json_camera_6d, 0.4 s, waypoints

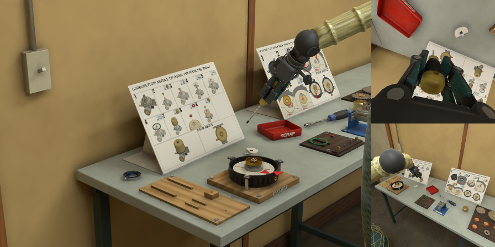R 284 -100 2080, -43 66 62, -60 30 -74, 30. Camera 809, -1 -94 -34
{"arm": {"position": [0.284, -0.100, 2.080], "rotation": [0.674, 0.690, -0.262, -0.599, 0.304, -0.741], "gripper": 0.030}}

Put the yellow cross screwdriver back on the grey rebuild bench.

{"arm": {"position": [0.294, -0.029, 2.103], "rotation": [0.631, 0.715, -0.302, -0.644, 0.265, -0.718], "gripper": 0.000}}
